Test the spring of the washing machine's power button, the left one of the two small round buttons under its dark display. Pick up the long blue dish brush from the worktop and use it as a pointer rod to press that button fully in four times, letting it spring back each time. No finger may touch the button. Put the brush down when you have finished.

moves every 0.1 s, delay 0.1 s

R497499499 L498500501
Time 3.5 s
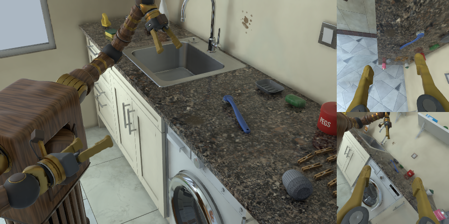C533 R452632419554506584579461453100e355628334 L503624554545573449564513576100e434644600

L501499499501499494500
L507500499503498485500
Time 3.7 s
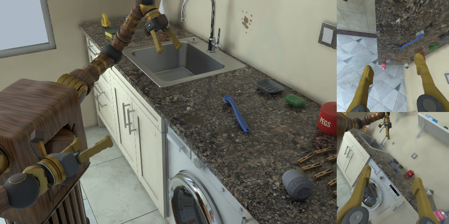C533 R452632419554506584579461453100e355628334 L503624554546573450564512576100e434645600

L514502498507496473500
Re510495500 L520503498510494464500e486526505
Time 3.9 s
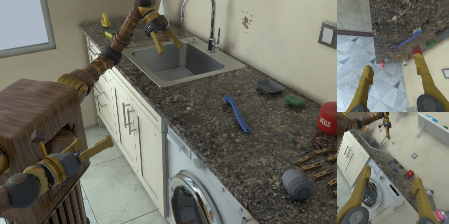C533 R452632419554506584579461453100e355628334 L505624553554569452563505577100e433646600

L524504497514494458500
L526504496518494457500
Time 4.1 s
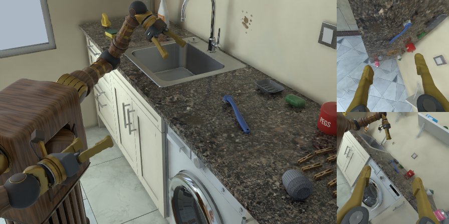C533 R452632419554506584579461453100e355627334 L511626553574554461557479580100e428655602

L527504496522496458500
L528505495525498460500
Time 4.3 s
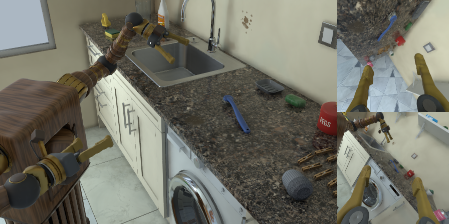C533 R452632419554506584579461453100e355627334 L516627552588537469546456577100e425661602

L527507494529500462500
L527508493531502464500
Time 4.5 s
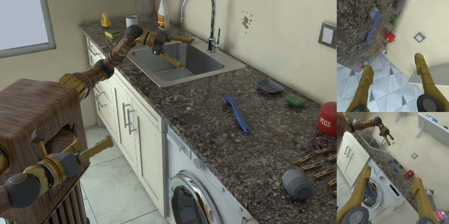C533 R452632419554506584579461453100e355627334 L520627551593524474536439571100e423664602

L526509493534504467500
L525509493536505469500
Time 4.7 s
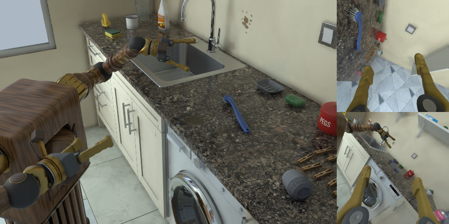C533 R452632419554506584579461452100e355627334 L526629549597504476517416552100e419668602

L523510494538506471500
L521510494538506473500
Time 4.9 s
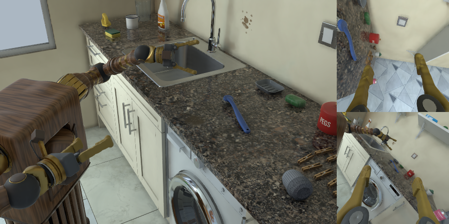C533 R452632419554506584579461452100e355627334 L530630548596495474505407536100e419668602

L520510494539507475500
L518510494540508477500
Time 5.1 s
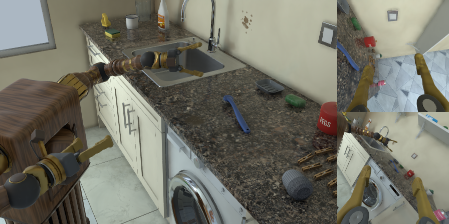C533 R452632419554506584579461452100e355627334 L535633547593484466486401507100e419667602

L517510495541509478500
L516509494541510479500
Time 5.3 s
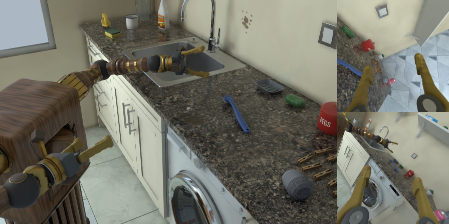C533 R452632419554506584579461452100e355627334 L539635545588481457472405483100e421662603

L515509494541511481500
L515511493542512482500
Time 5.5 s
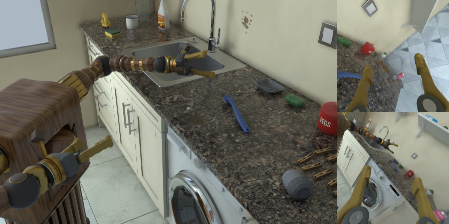C533 R452632419554506584579461452100e355627334 L542637544583483447459417463100e424657603

L514512493543512484500
L514513493544513485500
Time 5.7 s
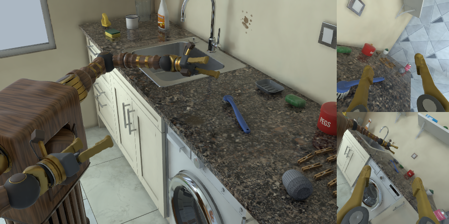C533 R452632419554506584579461452100e355627334 L545640543577490437447434446100e428653602

L514515493544513487500
L514516494544514489500
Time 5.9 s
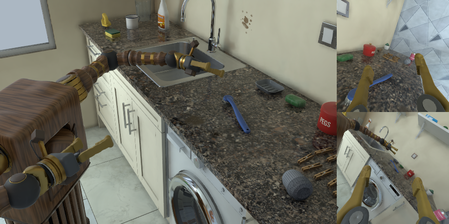C533 R452632419554506584579461452100e355627334 L548643541571501430437456436100e433651600

L513516495544514490500
L513517495544515492460
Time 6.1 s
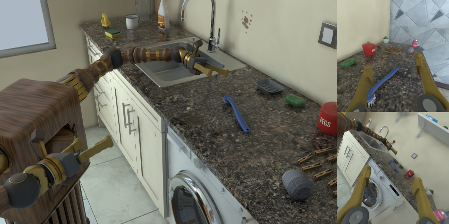C533 R452632419554506584579461452100e355627334 L550645540566512426431473433100e436649599

L512518496545515495460
L511519496545515498460
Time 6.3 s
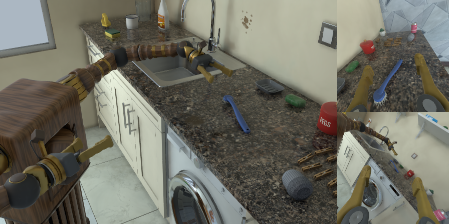C533 R452632419554506584579461452100e355627334 L554649539559534427422500437089e445644594

L510519497545515500462
L508520498545515503500
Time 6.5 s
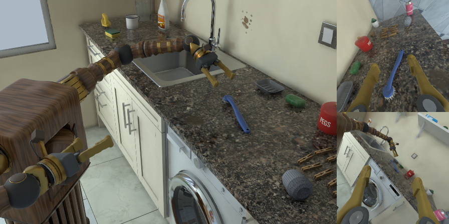C533 R452632419554506584579461452100e355627334 L556652539554549431418513444059e448641592

L507520499545514505500
L506520500545513508500
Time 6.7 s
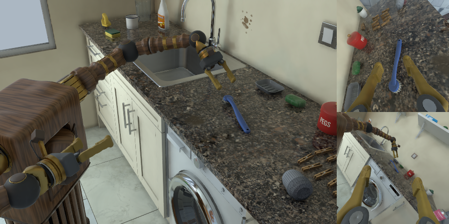C533 R452632419554506584579461452100e355627334 L558657539545571446412527462051e457633584

L504518501541511509500
L501515501535509509500
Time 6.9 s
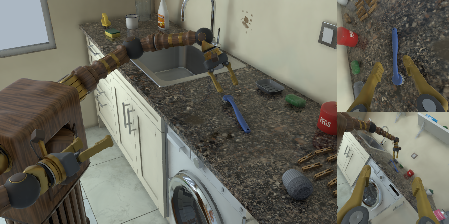C533 R452632419554506584579461452100e355627334 L559660539538585464408531476051e462627576

L499511501525506507500
L498506501515503505500
